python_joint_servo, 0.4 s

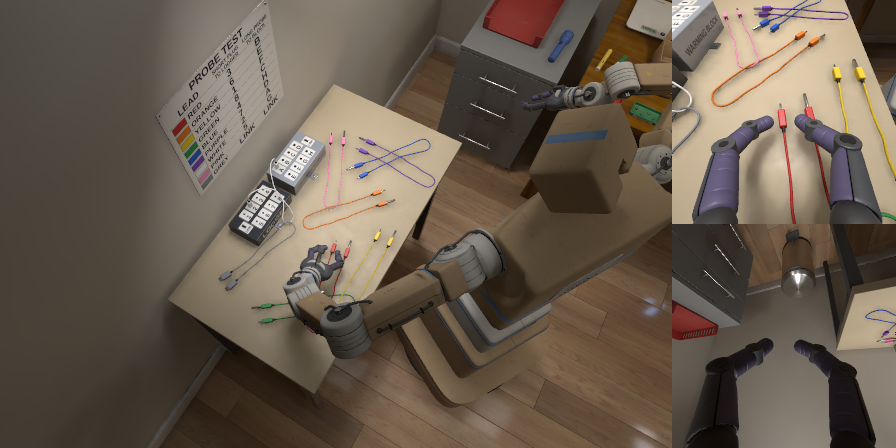R joints 120 69 -113 139 -61 -27 55, 427 -318 165, 67 12 -73, -17 98 1, 24, tips 0 -21 146, 0 20 147. L joints 34 99 -77 97 -3 42 145, 324 462 47, 49 -64 -60, -79 -61 1, 24, tips 0 21 146, 0 -20 147. Torso joints 450. Base. Camera -181 687 1389, 39 -19 -90, -47 -88 -2
right.servo_j([2.101, 1.203, -1.974, 2.426, -1.064, -0.472, 0.955])
right.gripper.move(0.024)
right.move_thumb(0.000, -0.021, 0.146)
right.move_index(0.000, 0.020, 0.147)
left.servo_j([0.586, 1.730, -1.346, 1.689, -0.060, 0.728, 2.528])
left.gripper.move(0.024)
left.move_thumb(0.000, 0.021, 0.146)
left.move_index(0.000, -0.020, 0.147)
torso.move(0.450)
base.move(0.000, 0.000, 0.000)

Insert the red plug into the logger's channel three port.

right.servo_j([2.102, 1.205, -1.974, 2.429, -1.065, -0.472, 0.956])
left.servo_j([0.572, 1.557, -1.206, 1.504, -0.356, 0.821, 2.285])
left.move_index(0.000, -0.020, 0.146)
